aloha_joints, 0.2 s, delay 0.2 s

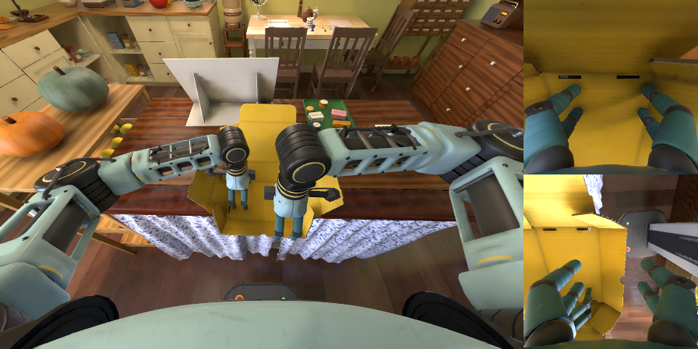R joints 87 33 -84 132 91 -95 -78, 296 -60 1017, 0 0 -100, -100 6 0, 79, tips 18 -48 131, 19 48 131, -19 48 131, -19 -48 131. L joints 69 30 -81 105 71 -93 -111, 421 64 916, 0 0 -100, 100 -6 0, 80, tips 19 49 131, 19 -48 131, -19 -50 130, -19 49 131. Torso joints 733. Base. Head -1 54. Camera 124 -1 1424, 59 -1 -81, -1 -100 0
[1.197, 0.515, -1.421, 1.824, 1.243, -1.615, -1.930, 0.72, 0.019, 0.049, 0.131, 0.019, -0.048, 0.131, -0.019, -0.050, 0.130, -0.019, 0.049, 0.131, 1.511, 0.581, -1.460, 2.310, 1.585, -1.664, -1.355, 0.71, 0.018, -0.048, 0.131, 0.019, 0.048, 0.131, -0.019, 0.048, 0.131, -0.019, -0.048, 0.131, 0.733, 0.000, 0.000, 0.000, -0.009, 0.936]

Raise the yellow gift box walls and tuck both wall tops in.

[1.177, 0.517, -1.436, 1.814, 1.225, -1.589, -1.937, 0.58, 0.019, 0.046, 0.132, 0.019, -0.045, 0.132, -0.019, -0.048, 0.131, -0.019, 0.047, 0.132, 1.409, 0.592, -1.616, 2.297, 1.380, -1.561, -1.372, 0.71, 0.018, -0.048, 0.131, 0.019, 0.048, 0.131, -0.019, 0.048, 0.131, -0.019, -0.049, 0.131, 0.733, 0.000, 0.000, 0.000, -0.007, 0.936]
